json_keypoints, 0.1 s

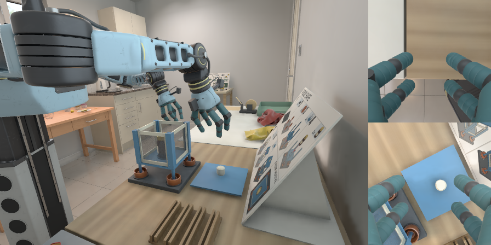R 573 -113 172, 29 21 -93, 58 -81 0, 53, tips 19 -35 131, 19 35 131, -19 35 131, -19 -35 131. L 456 194 130, 36 -18 -92, -47 -88 -1, 36, tips 19 26 131, 19 -26 131, -19 -26 131, -19 26 131. Base. Camera 459 -677 349, 4 96 -26, 100 -6 -6
{"right": {"points": [538.4, -137.8, 283.7, 551.8, -83.3, 171.4, 594.5, -143.0, 171.6], "thumb": [18.7, -34.9, 130.7], "index": [18.6, 34.7, 131.2], "middle": [-18.6, 34.8, 131.2], "ring": [-18.6, -34.8, 130.8]}, "left": {"points": [413.9, 215.6, 240.3, 443.5, 169.9, 129.8, 469.5, 219.0, 130.4], "thumb": [18.6, 25.7, 130.9], "index": [18.6, -26.1, 131.1], "middle": [-18.6, -26.0, 131.1], "ring": [-18.6, 26.0, 130.8]}, "base": [0.0, 0.0, 0.000]}

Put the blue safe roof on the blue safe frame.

{"right": {"points": [559.7, -150.4, 224.3, 579.2, -94.7, 113.5, 618.8, -157.1, 113.7], "thumb": [18.8, -35.1, 130.7], "index": [18.6, 35.6, 131.2], "middle": [-18.6, 35.2, 131.3], "ring": [-18.6, -35.1, 130.8]}, "left": {"points": [414.0, 215.6, 240.2, 443.5, 169.9, 129.7, 469.6, 219.2, 130.3], "index": [18.6, -26.5, 131.2], "middle": [-18.6, -26.0, 131.0], "ring": [-18.6, 26.5, 130.8]}, "base": [0.0, 0.1, 0.000]}
